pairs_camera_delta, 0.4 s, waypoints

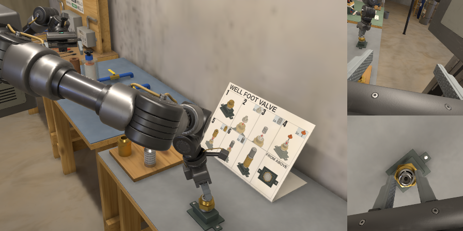R 104 236 1055, 29 82 49, 11 48 -87, 35. L -409 -239 1272, 34 64 -69, -93 12 -35, 110. Camera 1601, 2 -88 -48

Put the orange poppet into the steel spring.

R: position x=-14 y=-44 z=+2 rotation rx=+0.1 ry=-3.0 rz=-1.9 grip=-5 | L: position x=+0 y=+0 z=+0
